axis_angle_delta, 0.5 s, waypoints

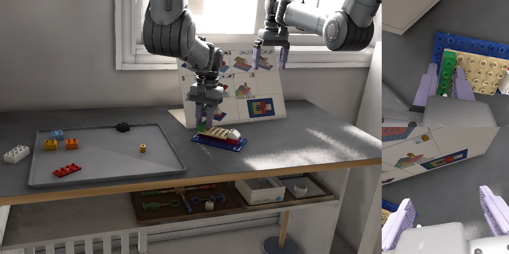R 486 -246 210, 0 0 -100, 0 -100 0, 94. L 373 23 51, 0 0 -100, -66 -75 0, 24. Base. Camera -666 417 486, 88 -30 -38, -30 -95 6

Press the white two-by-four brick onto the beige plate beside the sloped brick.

right position: 0.0 0.0 0.0
left position: -0.4 5.2 3.6; rotation: 0.06 0.01 1.00 5.7
base: 0.0 0.0 0.0
